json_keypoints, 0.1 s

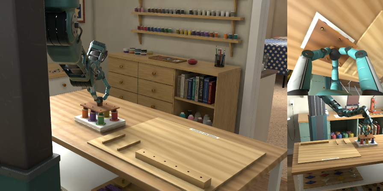R 629 210 966, 10 -20 -97, -29 -94 16, 27, tips 0 -22 152, 18 10 151, -19 11 151. Base. Camera -633 -582 1404, 88 40 -27, 42 -91 2
{"arm": {"points": [617.3, 234.3, 1082.5, 636.2, 232.3, 961.7, 622.6, 188.4, 969.3], "thumb": [0.0, -22.3, 151.5], "index": [18.1, 10.5, 151.0], "middle": [-18.6, 10.7, 150.9]}, "base": [0.0, 0.0, 0.000]}

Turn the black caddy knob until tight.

{"arm": {"points": [630.0, 238.2, 1082.3, 641.3, 222.0, 962.9, 618.9, 200.2, 967.9], "thumb": [0.0, -14.3, 148.5], "index": [7.1, 4.5, 146.0], "middle": [-8.6, 4.7, 145.9]}, "base": [-0.1, 0.0, 0.000]}
